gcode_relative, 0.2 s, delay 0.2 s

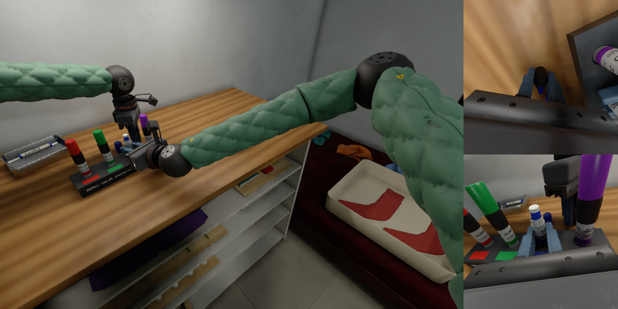R 700 311 57, 53 83 -17, 84 -54 0, 20. L 805 332 20, 0 0 -100, -99 -15 0, 24. Base. Camera 150 3 437, 80 -1 -60, -1 -100 0

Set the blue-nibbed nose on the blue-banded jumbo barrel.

T1 G91 G1 X0.0 Y0.0 Z0.0 A0.0 B0.0 C0.0 S0.5
T2 G91 G1 X-1.0 Y-0.2 Z13.9 A0.4 B0.1 C0.5 S0.4
